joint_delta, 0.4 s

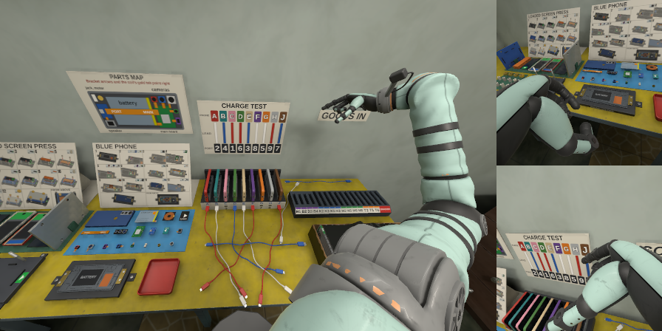R joints -28 67 80 99 131 -97 74, 271 -586 1285, 54 60 -59, 75 -66 2, 61, tips 13 -11 103, 13 89 104, 5 36 62. L joints -8 58 9 129 89 -68 59, 375 289 1014, 2 -57 -82, -100 -4 0, 14, tips 14 -21 90, 14 -58 92, 5 -36 62. Torso joints 318. Base. Head -43 36. Camera 84 -60 1461, 56 -55 -62, -68 -73 4

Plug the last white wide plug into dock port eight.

R496495509501507494499501t500500500i500500501m500499501 L490500508510499501502501t500500500i500500500m500500500 B446477500
